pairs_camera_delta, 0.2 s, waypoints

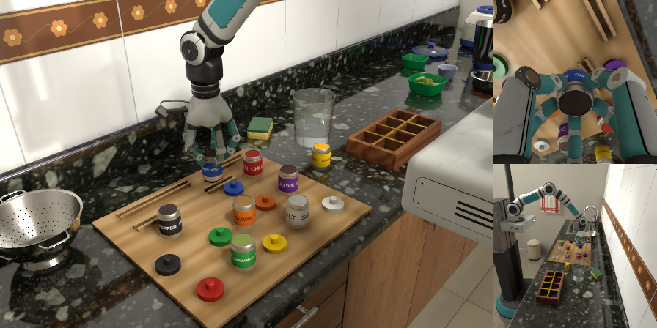R -81 -20 1017, 3 86 51, 70 -38 61, 42, tips 0 -29 146, 28 -9 146, 17 24 146, -17 24 146, -27 -9 146. Base. Camera 1463, -3 -86 -50

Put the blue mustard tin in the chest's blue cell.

position x=+55 y=-26 z=+10 rotation rx=-0.1 ry=+0.1 rz=-0.2 grip=-15 thumb thumb_x=+0 thumb_y=+11 thumb_z=-4 index index_x=-14 index_y=+4 index_z=-6 middle middle_x=-8 middle_y=-12 middle_z=-6 ring ring_x=+8 ring_y=-11 ring_z=-6 little little_x=+14 little_y=+5 little_z=-6 | base forward=+0 left=+0 turn_left=+0.0
